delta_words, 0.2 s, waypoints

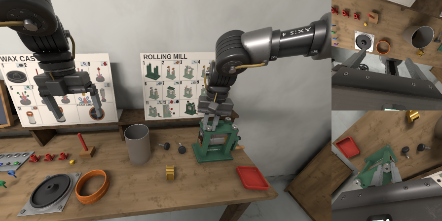R 173 310 387, 0 100 0, -98 0 21, 22. L -268 205 322, 0 100 0, 100 0 10, 110. Base. Camera 497, 0 52 85, 100 0 0

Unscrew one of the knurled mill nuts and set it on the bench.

R away 1 ccw 34 close 10 L right 0 B500500500
